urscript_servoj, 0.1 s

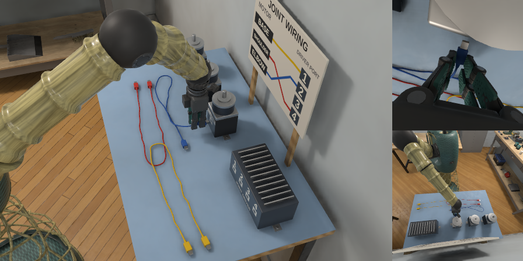R joints 131 21 16 99 -40 -42 52, 776 -265 66, 0 0 -100, -41 -91 0, 17. Torso joints 642. Camera 103 -985 1113, 46 49 -74, 74 -67 1
servoj([2.2919, 0.3659, 0.2745, 1.7209, -0.7060, -0.7311, 0.9009])
rq_move(217)
set_torso([0.642])

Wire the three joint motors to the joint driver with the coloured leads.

servoj([2.2850, 0.3648, 0.2776, 1.7066, -0.7027, -0.7363, 0.8953])
rq_move(254)
